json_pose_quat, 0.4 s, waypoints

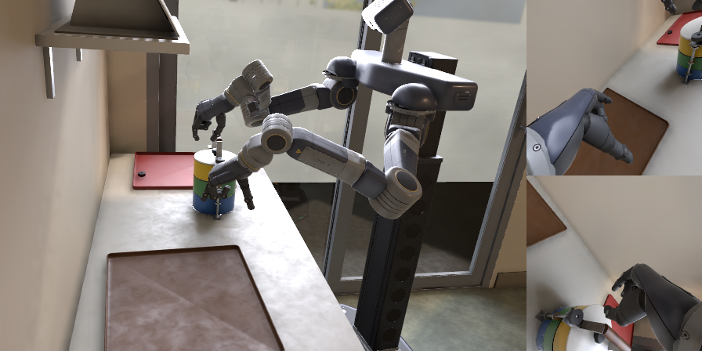R 582 -41 262, 7 -32 -94, 100 2 7, 19, tips 15 24 124, 15 70 125, 6 44 73, -10 40 66, -21 39 60. L 590 269 202, -9 -15 -98, -86 50 0, 72, tips 15 12 123, 15 -106 124, 6 -43 75, -10 -41 66, -21 -39 60. Base. Camera 875 1299 706, -31 -87 -37, -95 30 9
{"right": {"position": [0.582, -0.041, 0.262], "rotation": [0.142, 0.693, 0.701, -0.090], "gripper": 0.019, "thumb": [0.015, 0.024, 0.124], "index": [0.015, 0.070, 0.125], "middle": [0.006, 0.044, 0.073], "ring": [-0.010, 0.040, 0.066], "little": [-0.021, 0.039, 0.060]}, "left": {"position": [0.590, 0.269, 0.202], "rotation": [0.077, 0.497, -0.863, 0.042], "gripper": 0.072, "thumb": [0.015, 0.012, 0.123], "index": [0.015, -0.106, 0.124], "middle": [0.006, -0.043, 0.075], "ring": [-0.010, -0.041, 0.066], "little": [-0.021, -0.039, 0.060]}, "base": [0.000, 0.000, 0.000]}

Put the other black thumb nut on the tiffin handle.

{"right": {"position": [0.687, -0.123, 0.236], "rotation": [0.100, 0.832, 0.545, -0.024], "gripper": 0.025, "thumb": [0.015, 0.019, 0.124], "index": [0.015, 0.074, 0.125], "middle": [0.006, 0.043, 0.074]}, "left": {"position": [0.590, 0.269, 0.203], "index": [0.015, -0.105, 0.124], "middle": [0.006, -0.044, 0.075], "ring": [-0.010, -0.040, 0.066], "little": [-0.021, -0.039, 0.059]}}
